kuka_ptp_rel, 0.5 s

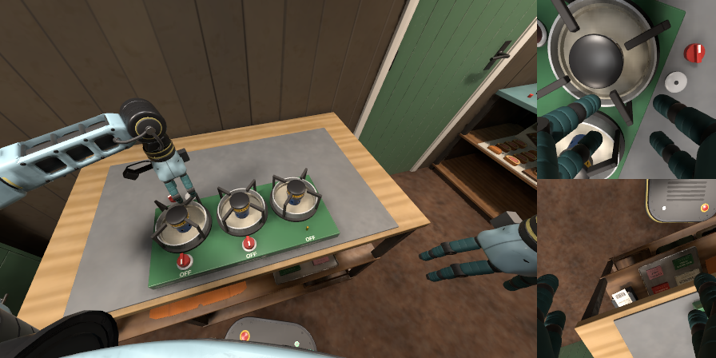R joints 94 108 -84 144 -83 96 127, 274 -348 219, -1 0 -100, 0 100 0, 112, tips 19 -66 131, 19 66 131, -19 66 131, -19 -66 131. L joints 75 69 -76 114 -94 92 84, 430 284 167, 0 -1 -100, 78 63 -1, 44, tips 19 30 131, 19 -30 131, -19 -30 131, -19 30 131. Torso joints 737. Base. Camera 128 8 612, 63 7 -77, 11 -99 0

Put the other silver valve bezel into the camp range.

R: PTP_REL {A1 0.23, A2 -0.08, A3 0.31, A4 -0.07, A5 0.39, A6 0.37, A7 0.05}
L: PTP_REL {A1 0.81, A2 0.57, A3 -2.64, A4 -9.06, A5 -0.62, A6 -2.75, A7 26.10}
L: GRIP(43.7)
SET_torso({t1 -2.1})
